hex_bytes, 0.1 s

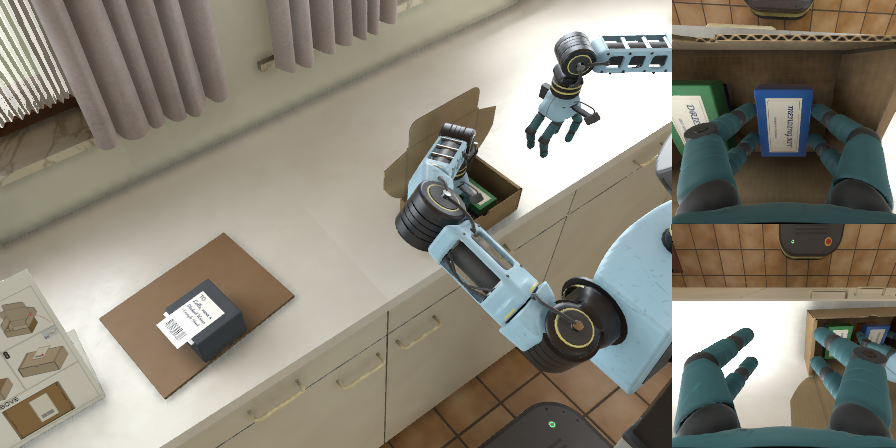R 430 928 1022, 0 100 0, -81 0 -58, 62, tips 19 -39 131, 19 39 131, -19 39 131, -19 -39 131. L 204 1077 950, -1 100 0, -80 0 -60, 55, tips 19 35 131, 19 -36 131, -19 -36 131, -19 36 131. Base. Camera 1119, -4 76 65, 100 5 0

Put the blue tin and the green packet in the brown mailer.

8008008008008008007228008008008008008008008008008008008007FC80080580080080077E800800800800800800800800800800800800800800800
